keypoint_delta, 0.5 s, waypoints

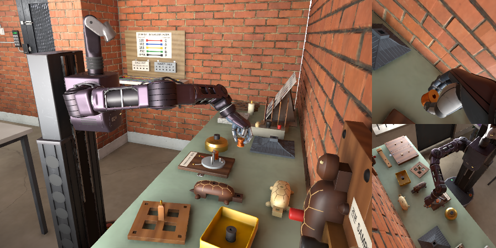R 217 389 921, 1 100 0, 92 -2 -38, 19, tips 13 24 104, 20 55 105, 5 56 105, -8 35 48, -18 35 43. Base. Camera 506, 0 33 94, 100 -1 0

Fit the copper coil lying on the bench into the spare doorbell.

R394514477510499493483500506t501516495i499492498m500493497r499501499l500501499
